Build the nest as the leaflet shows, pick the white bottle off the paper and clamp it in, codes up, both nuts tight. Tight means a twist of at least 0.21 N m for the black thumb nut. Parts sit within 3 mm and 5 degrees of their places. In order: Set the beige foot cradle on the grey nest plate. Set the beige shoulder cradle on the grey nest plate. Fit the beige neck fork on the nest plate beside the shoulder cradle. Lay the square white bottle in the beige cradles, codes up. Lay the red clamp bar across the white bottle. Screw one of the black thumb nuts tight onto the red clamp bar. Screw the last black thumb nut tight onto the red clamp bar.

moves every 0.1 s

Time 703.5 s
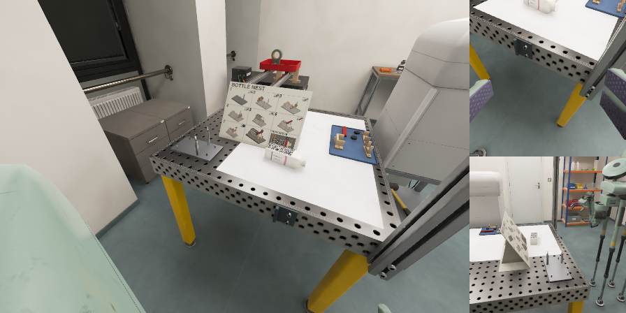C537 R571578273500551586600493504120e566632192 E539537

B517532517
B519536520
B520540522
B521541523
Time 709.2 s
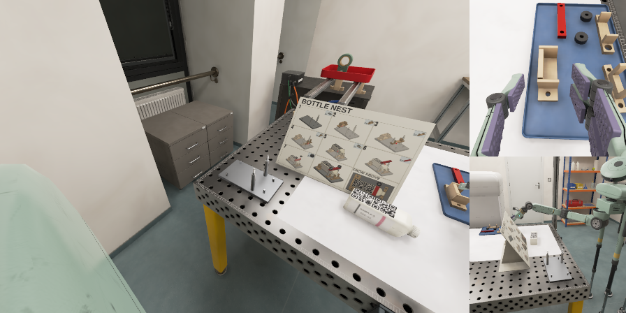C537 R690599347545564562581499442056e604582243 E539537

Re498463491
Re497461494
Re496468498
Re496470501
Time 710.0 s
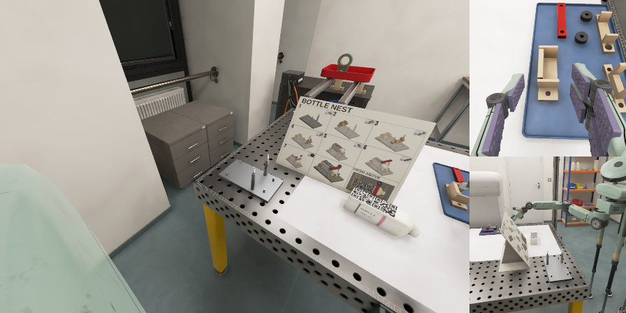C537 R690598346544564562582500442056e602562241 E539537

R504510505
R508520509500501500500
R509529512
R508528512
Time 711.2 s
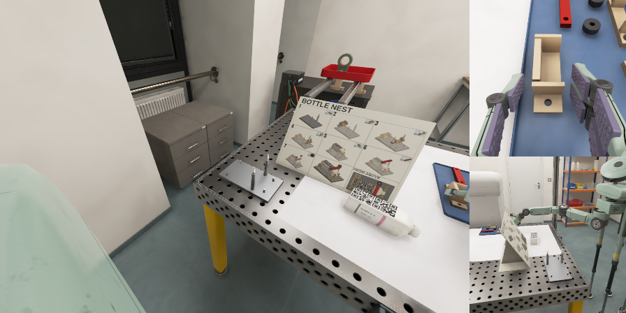C537 R694613353545564562581500441056e604572250 E539537

R500500500500500500500
hold
hold
hold
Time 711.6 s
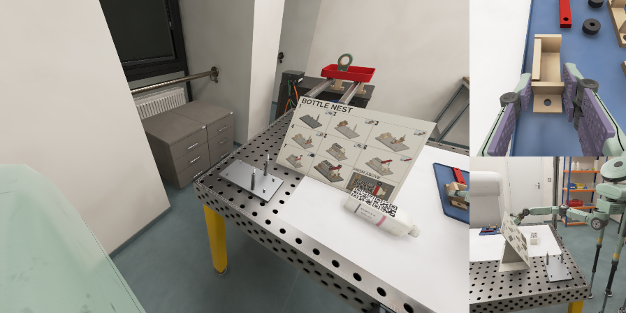C537 R694613353545564562581500441036e604572250 E539537

hold
hold
R500498500
R500491500
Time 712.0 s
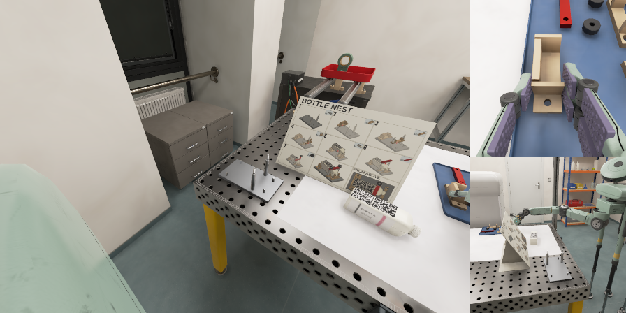C537 R694613353545564562581500441035e604572250 E539537

R500482499
R497476498
R492475495
R480477488500499500500
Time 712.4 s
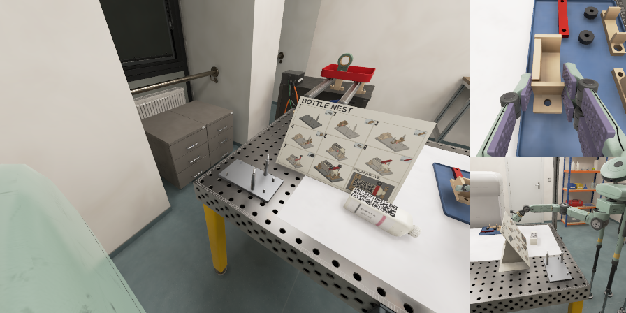C537 R693604352545564562581500441035e603567248 E539537

R469477480
R460479474500498500500e488469451
R455480472
R453481472500498501500
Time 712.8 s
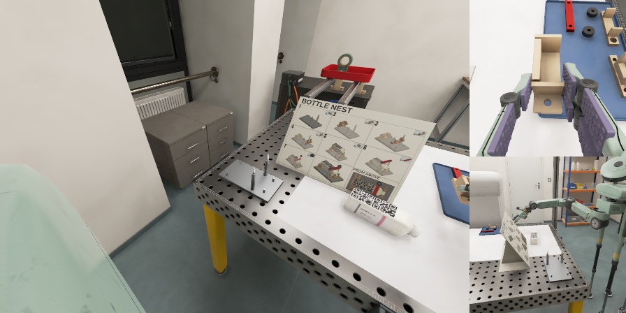C537 R678595342545564563582499442035e599554229 E539537

R453482473e480480456
R452483476e483496457
R450482480500498501500e486505462
R449482485e487508466
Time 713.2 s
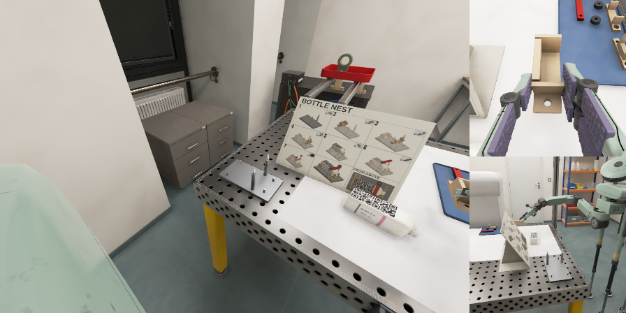C537 R657587331544564563583500444035e591549211 E539537

R446482489e486500474
R445484496e488497481
R444485502e492498488
R445487508e499504496
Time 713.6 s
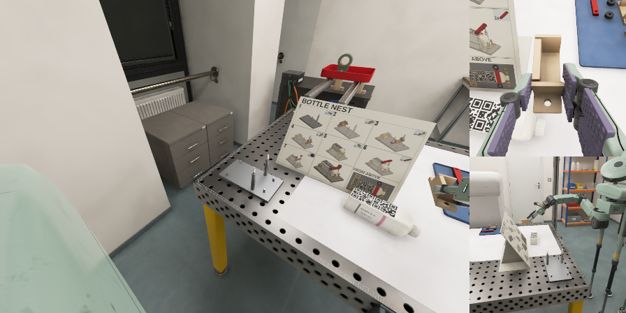C537 R635581329543564564583500444035e586549202 E539537

R444488512e503503503
R446489516e505496510
R446490519e510499518
R447491521e511495524
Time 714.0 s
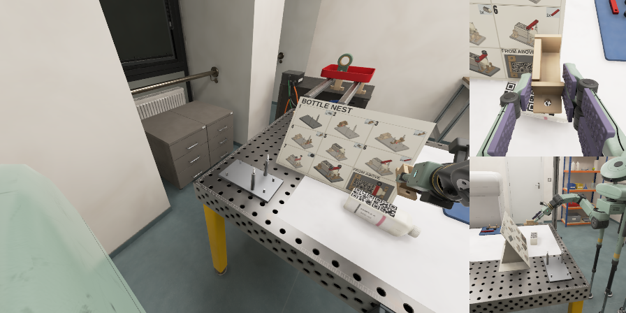C537 R614576333543564564583500444035e588548206 E539537

R447492521e512495529
R447492522500500500500e515497537
R448495522e517502545
R449496523500501500500e514496549
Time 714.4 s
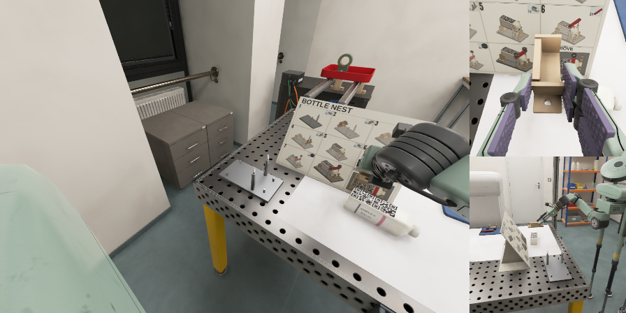C537 R589573343543564563583500444035e594547221 E539537

R448496524e511495556
R447496525500501500500e510498563
R449498525e505500567
R449500526500501501500e500501571
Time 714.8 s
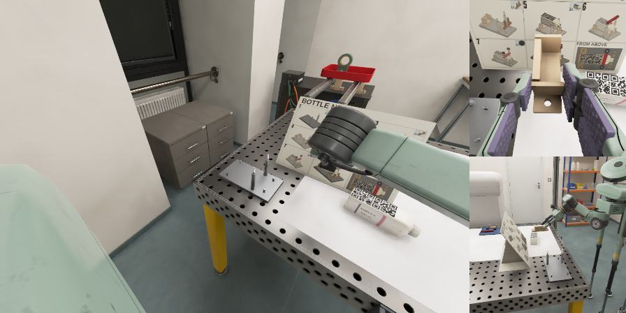C537 R567571353544564563582500442035e597545247 E539537

R450500526e491494567
R450500526500501500500e482483561
R449500527e477487563
R449500527501501500500e474497565
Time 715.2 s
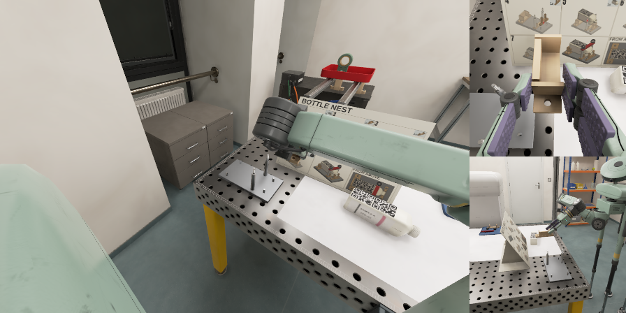C537 R546572365545564562581500441035e591541274 E539537

R450502526501501500500e470496559
R448504526
R450508525500500500500
R452515524500500500500
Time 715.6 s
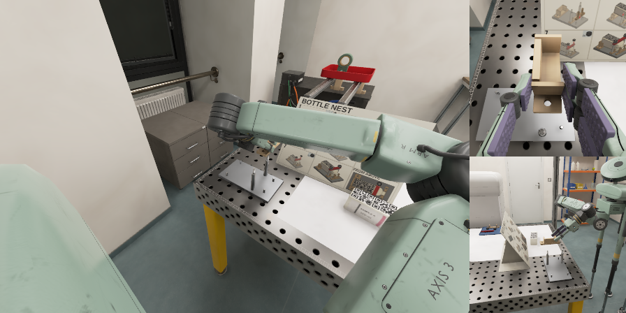C537 R524574376547564561580500439035e577539297 E539537

R454522522
R457530520
R461536517
R465542515
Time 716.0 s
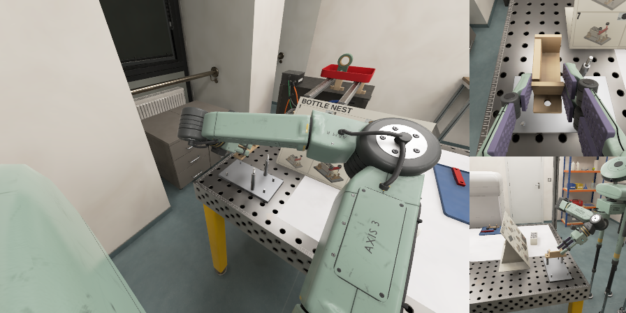C537 R506585384547564561579499439035e561541314 E539537

R471543511
R480536507
R487527504
R494515502
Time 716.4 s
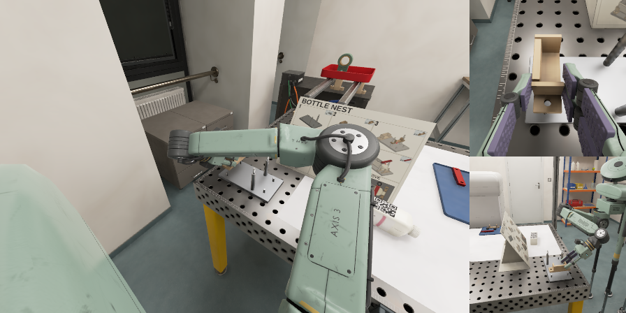C537 R496600388547564561580500439035e553548322 E539537

hold
hold
hold
hold
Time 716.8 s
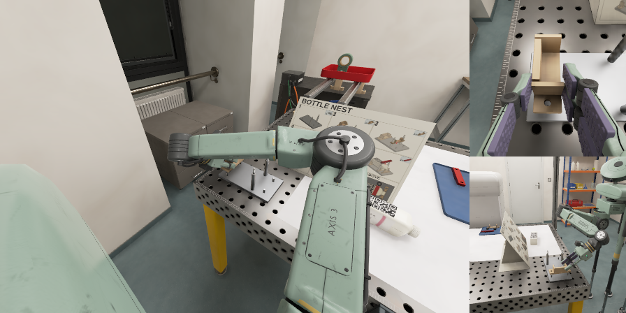C537 R496602388546564561580500440035e552549323 E539537

R500505500
R500510500
R500512500
R500510499
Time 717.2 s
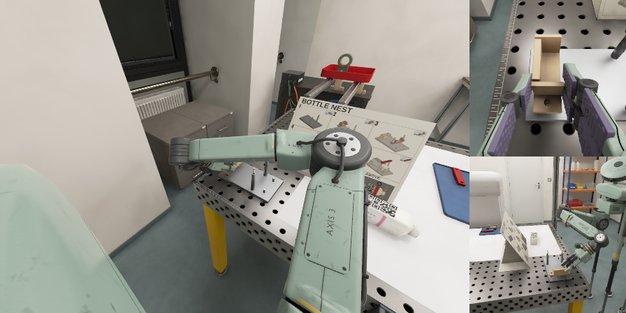C537 R496606388546564561580500440035e552550323 E539537

R500509499
R500508500
R500508500
R500508500
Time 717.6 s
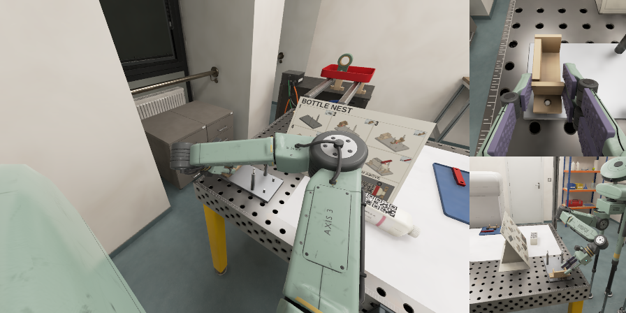C537 R496609388546564561580500440035e552552324 E539537

hold
R500502500
hold
hold
R500500500500500500521
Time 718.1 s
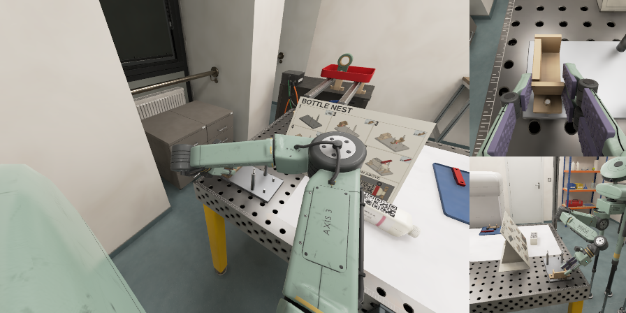C537 R496610388546564561580500440035e552553324 E539537

hold
hold
hold
hold
